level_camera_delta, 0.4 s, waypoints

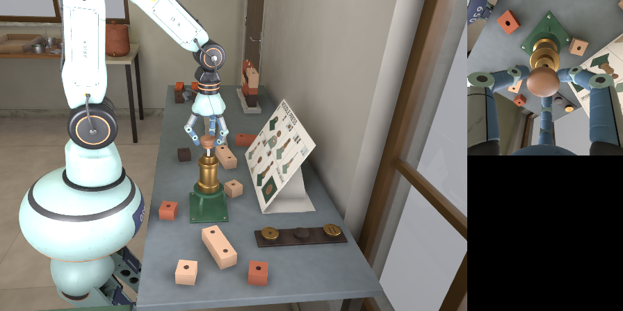R -55 479 956, 1 100 -1, 93 0 36, 43, tips 0 -34 144, 22 15 142, -22 16 142. Base. Camera 728, 2 48 87, 100 -4 0

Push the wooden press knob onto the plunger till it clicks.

R499467500500500500504t500494503i498504501m502504501 B500500500
